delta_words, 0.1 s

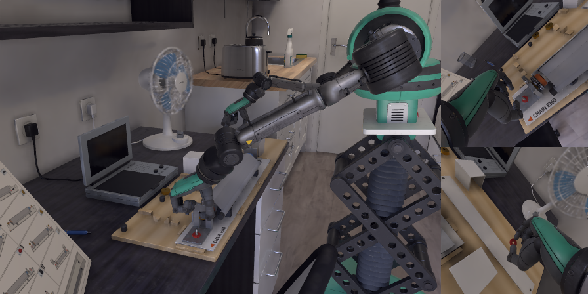R 55 425 1405, 1 100 0, -100 1 -2, 6, tips 18 32 107, 18 61 108, 7 44 65, -10 41 58, -22 41 52. L -60 440 766, 4 100 1, 87 -3 -49, 16, tips 17 -25 107, 17 -69 108, 6 -43 74, -10 -40 66, -22 -39 60. Base. Camera 511, 0 33 94, 100 0 0

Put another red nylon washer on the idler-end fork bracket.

R right 17 near 53 cw 6 close 6t500503498i501497498m500500500r500500500l500500500 L right 0t500500500i500499500m500500500r500500499l500500499 B500500500
